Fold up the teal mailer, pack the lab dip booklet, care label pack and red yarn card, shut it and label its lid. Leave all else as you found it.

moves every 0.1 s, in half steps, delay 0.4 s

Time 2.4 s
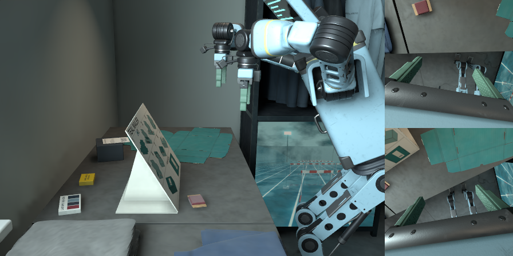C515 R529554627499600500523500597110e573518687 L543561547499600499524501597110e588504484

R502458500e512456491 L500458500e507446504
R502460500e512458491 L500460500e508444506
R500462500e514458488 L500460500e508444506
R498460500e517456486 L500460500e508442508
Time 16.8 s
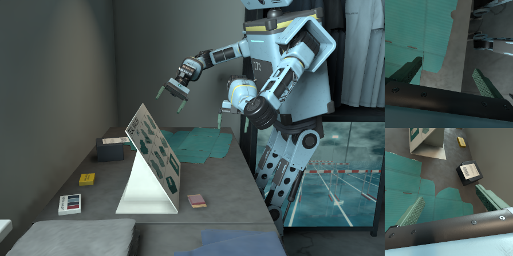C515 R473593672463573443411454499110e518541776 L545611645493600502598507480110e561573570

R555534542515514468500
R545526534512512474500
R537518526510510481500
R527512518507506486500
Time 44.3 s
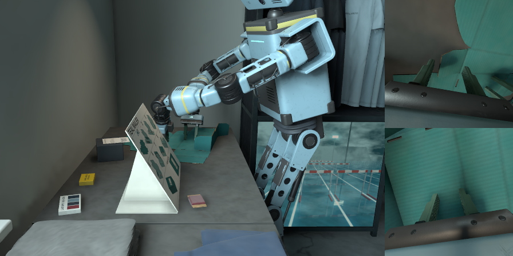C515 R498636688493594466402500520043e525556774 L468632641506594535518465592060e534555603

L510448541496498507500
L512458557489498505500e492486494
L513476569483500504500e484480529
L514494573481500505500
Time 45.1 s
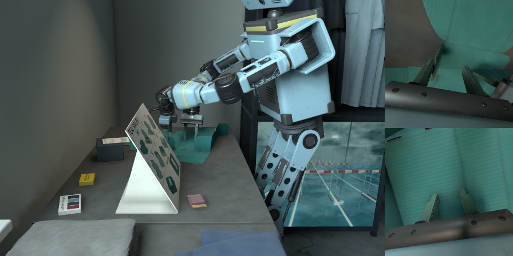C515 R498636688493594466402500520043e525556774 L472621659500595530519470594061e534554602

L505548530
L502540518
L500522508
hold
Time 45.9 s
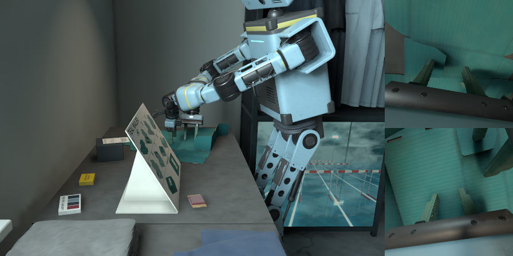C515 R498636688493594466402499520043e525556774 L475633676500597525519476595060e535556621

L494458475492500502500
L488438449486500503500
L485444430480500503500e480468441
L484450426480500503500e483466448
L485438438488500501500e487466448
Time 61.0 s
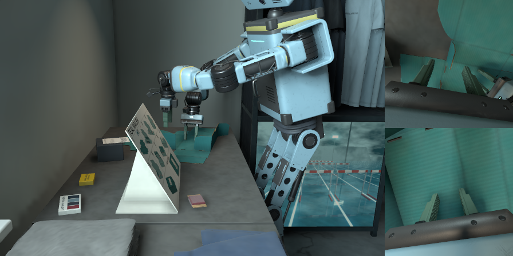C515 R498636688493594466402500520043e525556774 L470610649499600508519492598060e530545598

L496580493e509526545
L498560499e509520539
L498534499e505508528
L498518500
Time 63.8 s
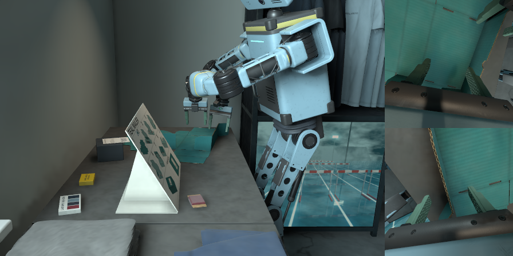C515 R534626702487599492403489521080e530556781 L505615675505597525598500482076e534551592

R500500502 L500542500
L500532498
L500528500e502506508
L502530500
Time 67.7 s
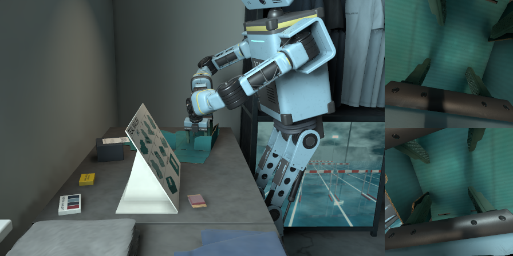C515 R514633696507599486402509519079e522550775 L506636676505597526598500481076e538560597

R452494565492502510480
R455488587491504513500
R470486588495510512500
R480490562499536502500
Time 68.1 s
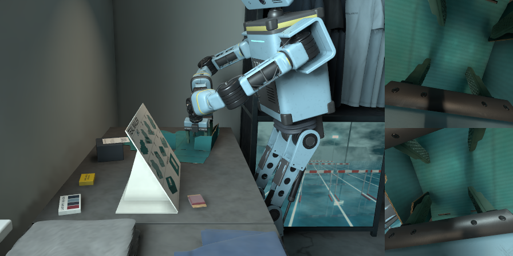C515 R513632697507599485402509518079e523549778 L506636676505597526598500481076e538560597

R486496534502566493500
R487500524503580487500e508502506
R487502524503582487500e503502503
R487502524503582487500
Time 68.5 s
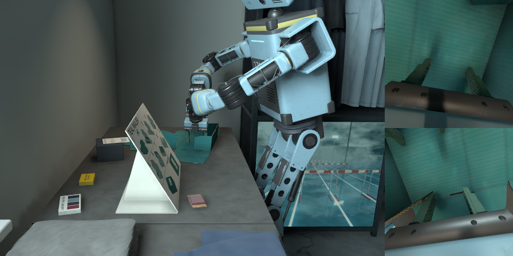C515 R505630715497598480403502525059e532543791 L506636676505597525598500481076e538560597

R489500521503580487500
R487498522503582487500
R485502524503580487500
R477506526503578487500
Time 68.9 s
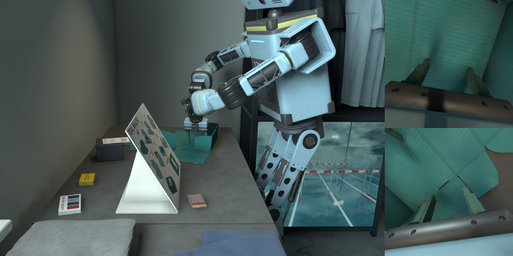C515 R503629720495599486440508580059e534544793 L506636676505597526598500481076e538561597

R463510525503572487500e494502491
R438522523502548491500e481506480
R418532520501520498500e476512471
R441536512e484516475
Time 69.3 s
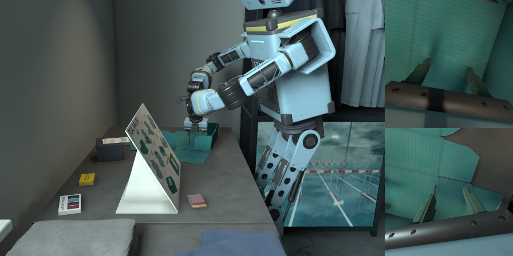C515 R500629725496600491490509599059e535546793 L506636676505597526598500481076e538560597

R474528504e492510485
R497522503
hold
hold
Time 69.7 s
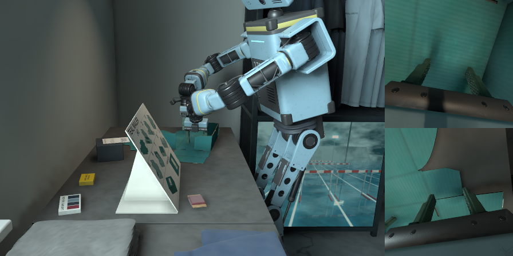C515 R487634729498600494520507598059e531548788 L506636676505597526598500481076e538560597

R500504500
R500500498
R499500496
R498498492
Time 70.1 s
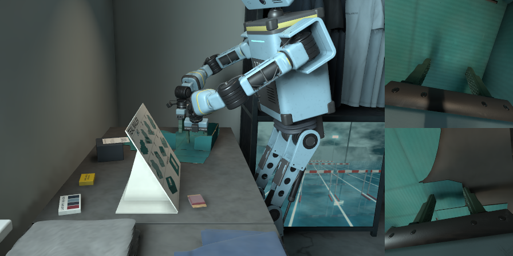C515 R486636729498600494520506598059e530548787 L506636676505597526598500481076e538560597

R496490493
R497480495499500502500
R497472495501500504500
R496466493501500504500
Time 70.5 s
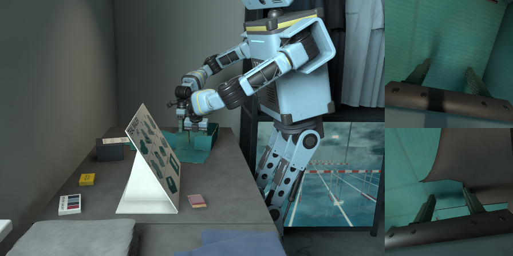C515 R486636729498600494520506598059e530549787 L506636676505597526598500481076e538560597

R494462485501500504500
R495460479501500504500
R491464473
R492470477
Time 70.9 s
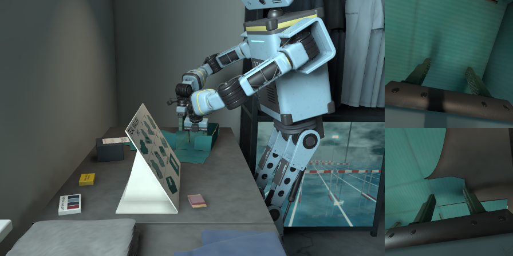C515 R486631727496600494519507598059e530546788 L506636676505597526598500481076e538560597

R498478499492500502500
R502490524484500502500
R506518544476500502500
R505542546469500501500
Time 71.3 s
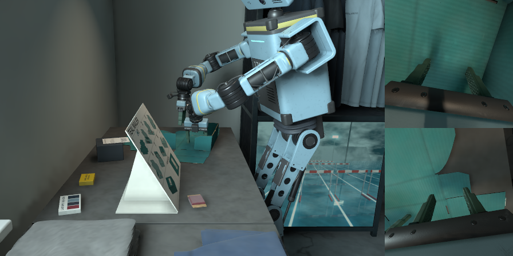C515 R485622722493600494519507598059e528545787 L506636676505597526598500481076e538560597

R503558536467498502500
R501560520469498501500
R495540495480500501500
R490510476490500500500e492506492
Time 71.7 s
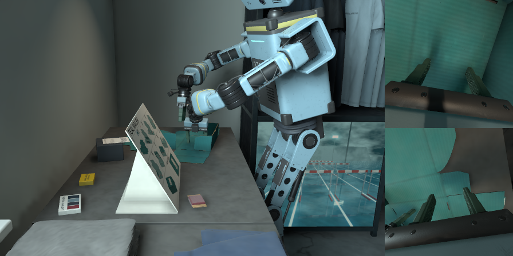C515 R486623728492598481519520596059e537543796 L506636676505597526598500481076e538560597

R491476469495500503500
R493452471498502507500
R491446463505504505500
R488454449511502502500
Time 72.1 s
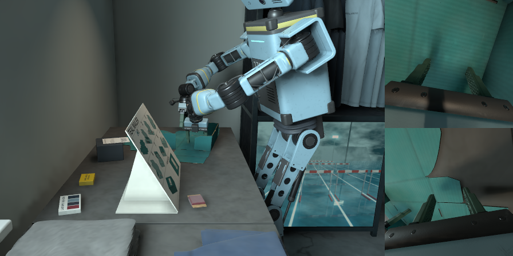C515 R487632730492592463518538591059e540546797 L506636676505597525598500481076e538560597

R484470434518500498500
R483488428521500495500
R482506426517500496500
R483522430510500498500e453522433
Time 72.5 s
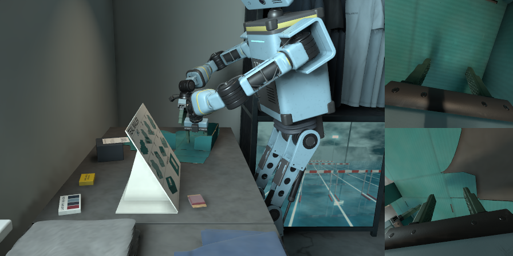C515 R485622722487592464518538591059e537543796 L506636676505597525598500481076e538560597

R486536442
R487544456502500500500
R491546469
R493544479
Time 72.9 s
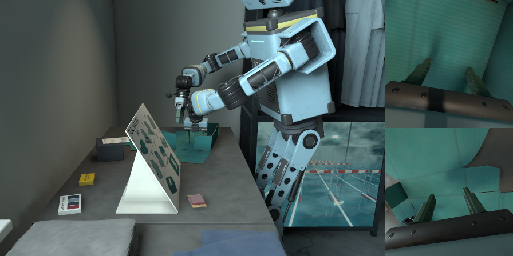C515 R482621706490597476519525595059e525548781 L506636676505597526598500481076e538560597

R496528491
hold
R496502501
hold
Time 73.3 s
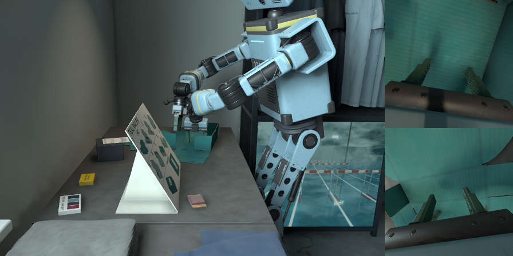C515 R480629697490597478519524595059e522554773 L506636676505597526598500481076e538560597

hold
R499498502
R501474514504500499500
R503450530508500498470
R507452548513500495500
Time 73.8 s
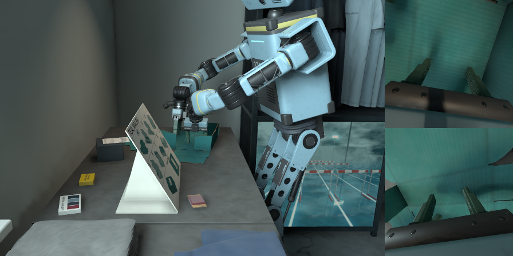C515 R480631696490597478519524595059e522554772 L506636676505597526598500481076e538560597

R508470560518500489500e497466523
R505492563518500481500
R502510559515498476500
R502518559512498474500
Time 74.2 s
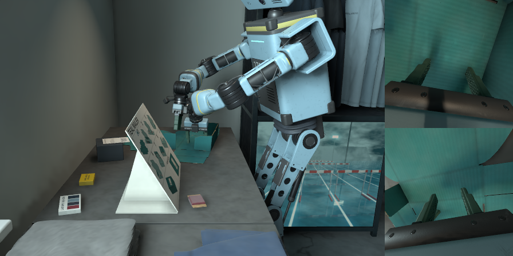C515 R482622704492599485519516597030e523550777 L506636676505597526598500481076e538560597

R503516553510498475500
R500508533
hold
R499502502500500498500
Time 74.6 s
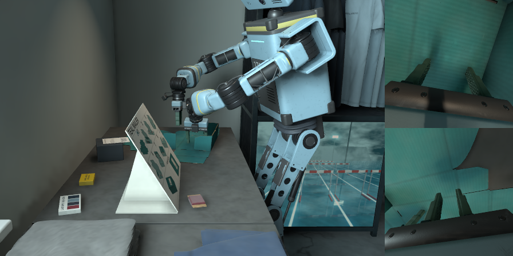C515 R483623716506600495520504598029e522546778 L506636676505597526598500481076e538560597

hold
hold
hold
hold
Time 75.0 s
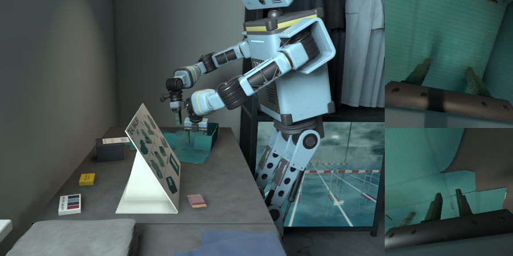C515 R483624720513599497520500598029e522546778 L506636676505597526598500481076e538560597

R498504500
R498506500
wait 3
R509524531499500513530
R518546559495502524500
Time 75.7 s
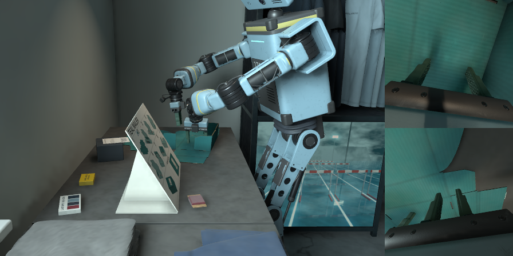C515 R483624720513599497520500598029e522546778 L505636676505597526598500481076e538560597

R520556559493502520500
R511550536495500514500
R501538514
R497526505
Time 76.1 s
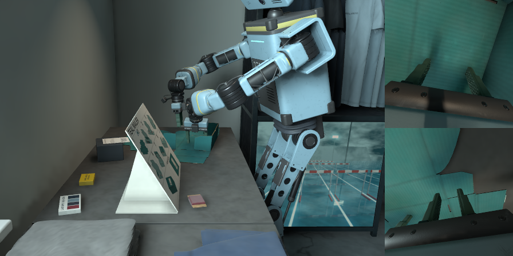C515 R485629726505600496520503598049e527547785 L505636676505597526598500481076e538560597

R498514500
hold
hold
R498506499
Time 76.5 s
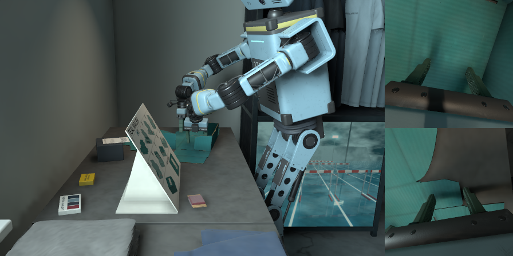C515 R487637731498600493520507598059e532549788 L505636676505597526598500481076e538560597

R497504495
R496502491
R495500487e493496496
R496492491499500502500
R496482493
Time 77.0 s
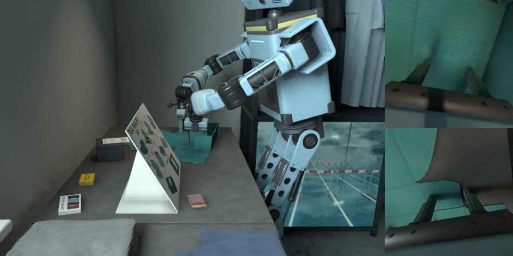C515 R487637731499600494520506598060e531549788 L505636676505597526598500481076e538560597

R495470489499500504500
R494464485
R495458479499500504500
R493458471499500504500
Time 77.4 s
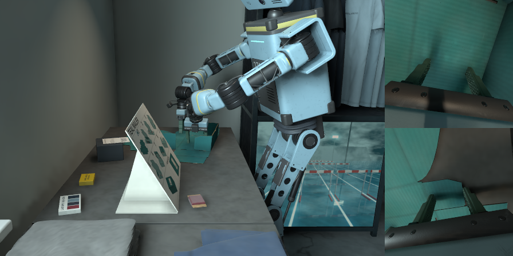C515 R487636729498600494519506598060e531548788 L505636676505597525598500481076e538560597

R492462465497500505500
R492470467
R498480490490500502500
R502490518482500502500
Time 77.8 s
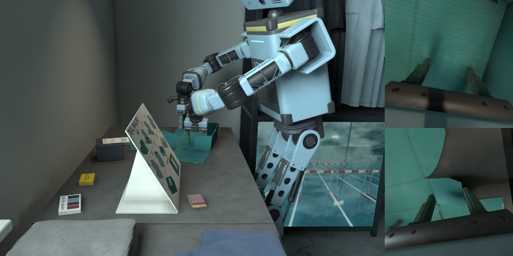C515 R486628727494600495519506598060e530545789 L505636676505597525598500481076e538560597

R506514540474500502500
R506540544469500501500
R505558536467498500500
R499560521467498500500
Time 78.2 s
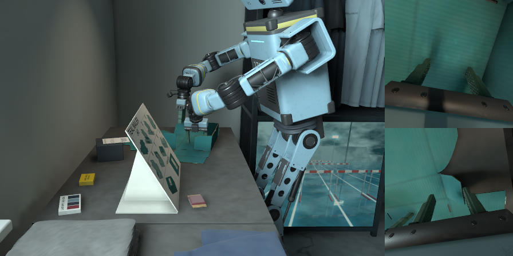C515 R486621724492599491519510598059e532543791 L505636676505596526598500481076e538560597

R493540498478500501500e508510500
R492510475490500502500
R490474467497500505500
R493452471499502504500
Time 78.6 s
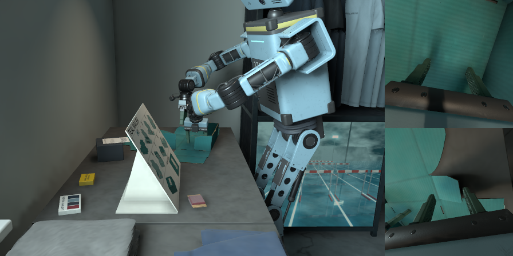C515 R487632732492594466518535592059e540545798 L505636676505597526598500481076e538560597

R489446464503502505500
R488456449511502502500
R486470433518502498500
R483486428521500495500
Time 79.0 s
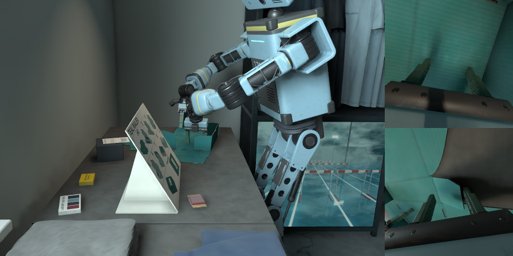C515 R486627726489592462518540590060e540544798 L505636676505597526598500481076e538560597

R482508426517500496500
R483524428510500498500e451524432
R485536440
R487542454
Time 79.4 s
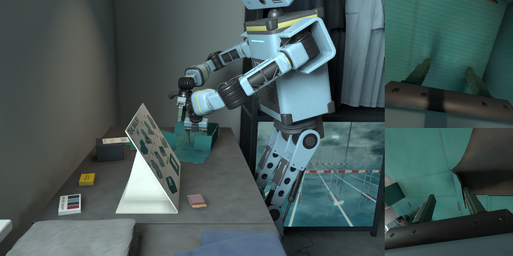C515 R483620713489596473519529594060e531545789 L505636676505597526598500481076e538560597

R490546467
R493544479
R495528489
R497512497
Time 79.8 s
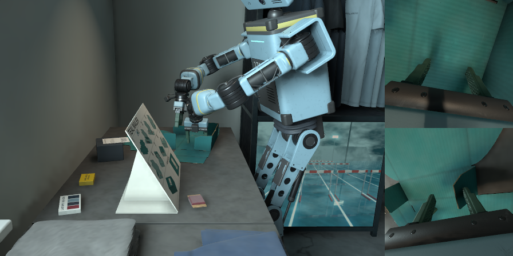C515 R481626701490597477519524595060e523551776 L505636676505597526598500481076e538560597

hold
hold
hold
R499498504
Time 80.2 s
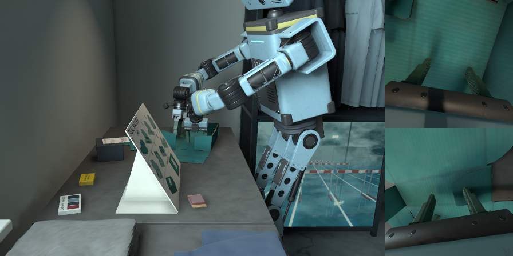C515 R480632697490597477519524595060e522554772 L505636676505597526598500481076e538560597

R502474516504500499500
R503450530509500496471
R505450546515500492500
R508470558518500489500
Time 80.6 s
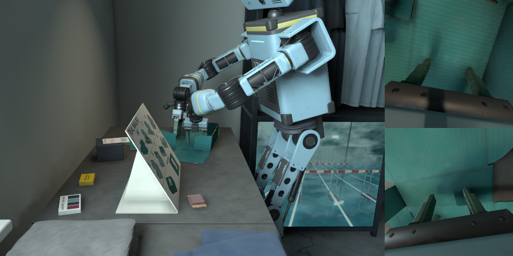C515 R480632697489597477519525595059e523554773 L505636676505597526598500481076e538560597

R507492562517498484500e499476515
R504510561513498476500e497484505
R500516560512500474500e496492499
R503516553511498477500e495498497
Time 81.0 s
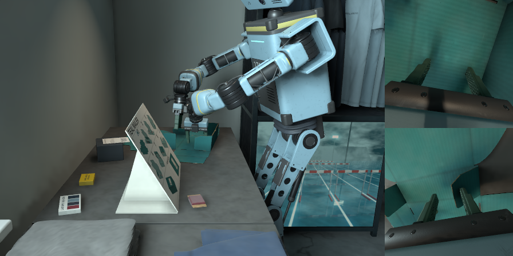C515 R482623705493599485519516597034e523548778 L505636676505597526598500481076e538560597

R500510533506498484500
hold
hold
hold
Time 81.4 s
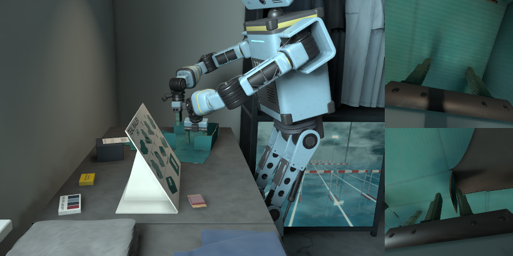C515 R483624718509600495520503598030e522546779 L505636676505597526598500481076e538560597

hold
R497502495500500500493
R496502491
R494502493
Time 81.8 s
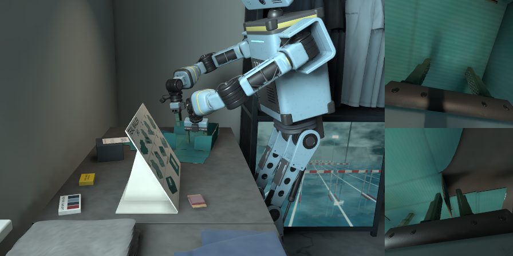C515 R483625720513599497520500598030e522546778 L505636676505597526598500481076e538560597

R495502497500500500493
hold
R500502500500500500494
R510496498501500504500
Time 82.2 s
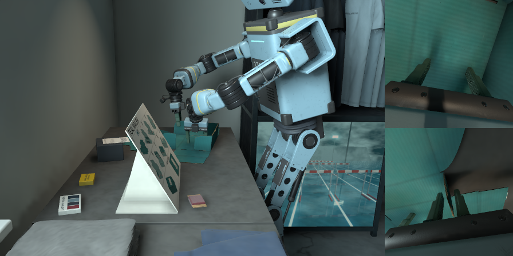C515 R483625719513599497520500598023e521546777 L505636676505597526598500481076e538560597

R520488497502500508497
R532486494503500512500
R539488493503500514497
R547494491503500514500
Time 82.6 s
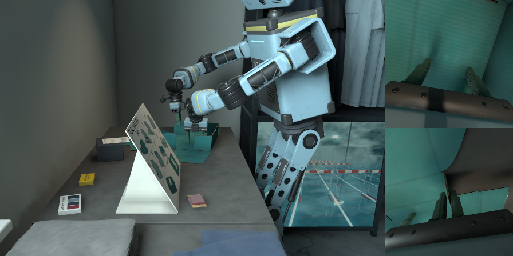C515 R484624719512599498520500598010e522546778 L505636676505597526598500481076e538560597

R555498489503500514500
R561508487503500512500
R562518485502500510500
R561530487501500506504e511518502
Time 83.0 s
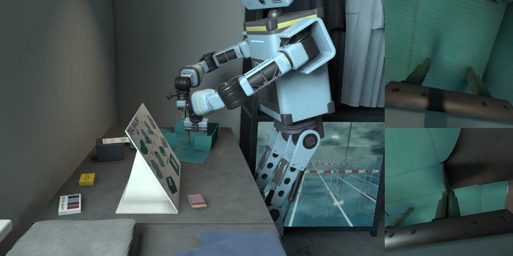C515 R492621717498600500520500598002e525545783 L506636676505597526598500480076e538560597

R555540489501500504500e508520498
R543546492499500504500
R535550492498500500500
R528552495
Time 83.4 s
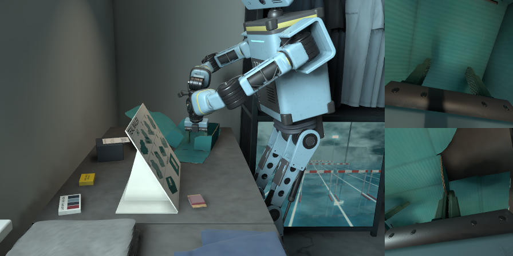C515 R501623715486599503520500598002e528547785 L506636676505596526598500479076e538560598

R514544499
R508542500497500497500
R504540499
R498532500
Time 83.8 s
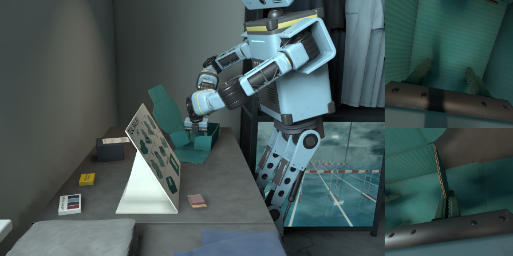C515 R509629714481598504520499598003e529552784 L506636676505596526598500479076e538560598

R495522503
hold
hold
R495522503498500499500 L497510497
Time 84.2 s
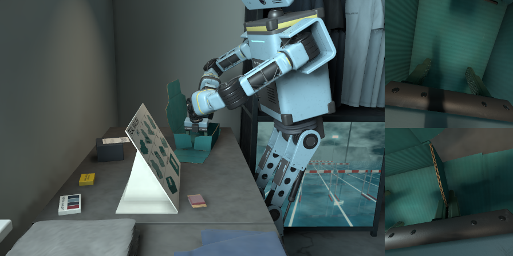C515 R511633713480598505519499598002e530554783 L506636676505596526598500479076e538560598

R496524501499500506500 L497488497
R496524501500502510500 L498468499
R498524500501502514500 L499448502
L502422500
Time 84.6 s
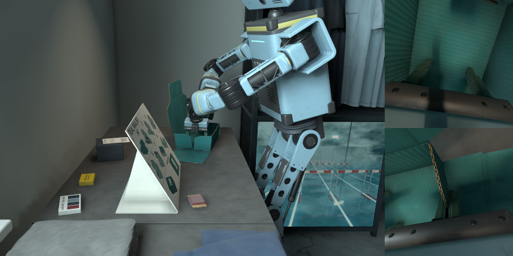C515 R512634713479598505519499598003e530555783 L506636676505597526598500479076e538560597

R499522502 L500396492500498498500
L504398464497488497500e488448449
L510422432495476495500e502456425
R499522502501500506500 L515456402495466495500e521474408
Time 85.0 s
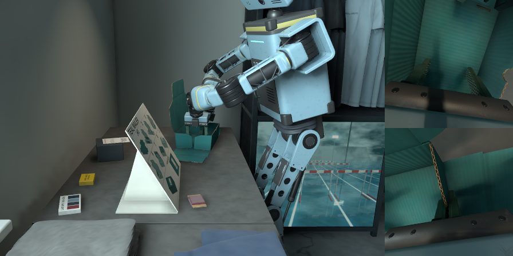C515 R511634713474597505520500598002e531556783 L506625676505597525598500481076e536556594

L520486386494460493460e540488400
L520500378494458491460e550492399
L518502378494458491460e555490404
L520504378494456491460e561488411
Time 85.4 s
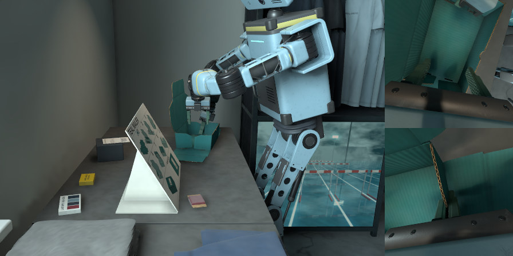C515 R511634713474597505520500598002e531556783 L508607663502597523600498497076e536547579

L518502380494456491469
L514502379494452491500
L510504387495446489500
L499502412495438487500
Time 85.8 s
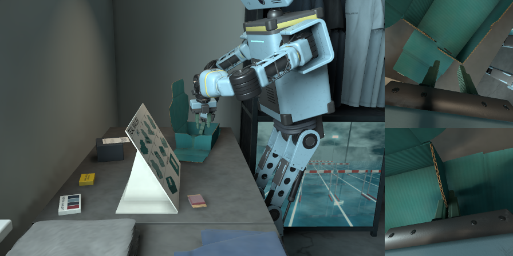C515 R511634713474596505520500598002e531556783 L513607636501598520595493529025e549545558

L487502439496434484500
L479502458498434484500
L476504467500434484500e505496495
L476520471501438485500e504502499
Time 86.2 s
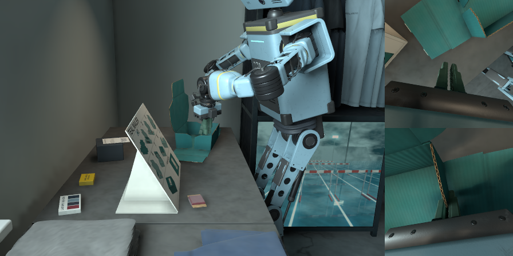C515 R511634713474596506520500598002e531556782 L515607611501599516570488570007e563542545

L479532474502446489500e504510501
L488524484501468494500
L495510495
R500522502
